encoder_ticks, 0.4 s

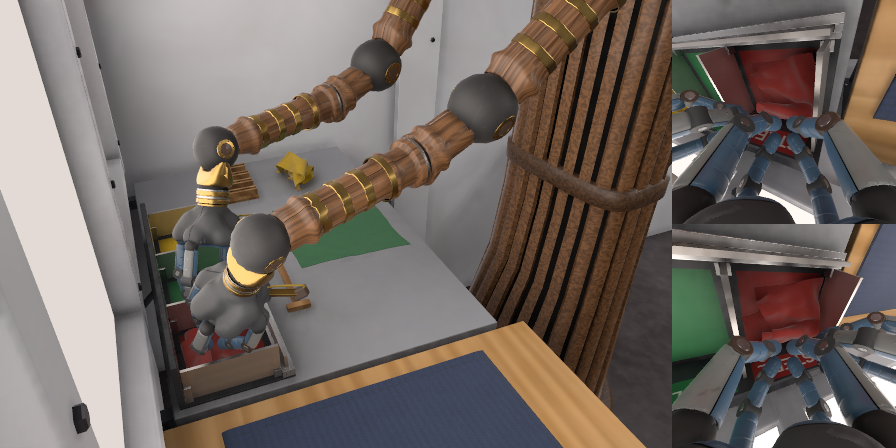R joints -3 29 -13 59 25 -64 -31, 828 -17 105, 31 37 -87, 68 56 48, 19, tips 0 -19 179, 19 0 179, 0 20 179, -19 0 179. L joints -19 38 34 48 8 -74 -69, 839 70 103, 20 -45 -87, -50 72 -48, 19, tips 0 19 179, 18 0 179, 0 -19 179, -19 0 179. Torso joints 606. Base. Camera 992 818 794, -39 -74 -54, -88 48 -2
2014,2383,1899,2717,2331,1319,1692,19,0,-19,179,19,0,179,0,20,179,-19,0,179,1835,2484,2440,2591,2142,1211,1259,19,0,19,179,18,0,179,0,-19,179,-19,0,179,606,0,0,2048

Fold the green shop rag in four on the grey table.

2030,2360,1895,2798,2303,1273,1709,22,0,-22,179,22,0,179,0,22,179,-22,0,179,1818,2457,2435,2686,2141,1168,1276,22,0,22,179,21,0,179,0,-22,179,-21,0,179,606,0,0,2048
